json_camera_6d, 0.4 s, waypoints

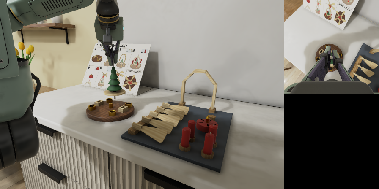R -107 -133 634, -4 63 78, 100 0 6, 4. Base. Camera 268, 2 -96 -28
{"arm": {"position": [-0.107, -0.133, 0.634], "rotation": [-0.038, -0.778, 0.627, 0.998, -0.002, 0.058], "gripper": 0.004}, "base": [0.000, 0.000, 0.000]}

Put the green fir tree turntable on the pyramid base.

{"arm": {"position": [-0.122, -0.121, 0.641], "rotation": [-0.046, -0.780, 0.624, 0.997, -0.001, 0.071], "gripper": 0.000}, "base": [0.000, 0.000, 0.000]}
